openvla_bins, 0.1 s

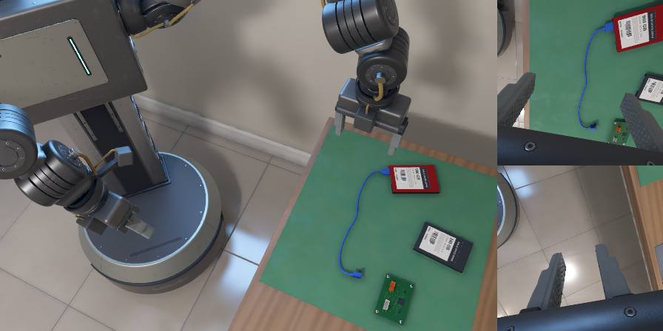R -198 111 782, 41 48 78, 78 26 -57, 34. L 222 -53 820, 11 52 85, 86 38 -34, 94. Camera 1674, -7 -52 -85

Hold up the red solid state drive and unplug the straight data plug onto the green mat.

134 128 129 139 147 142 79 137 130 133 131 141 147 218
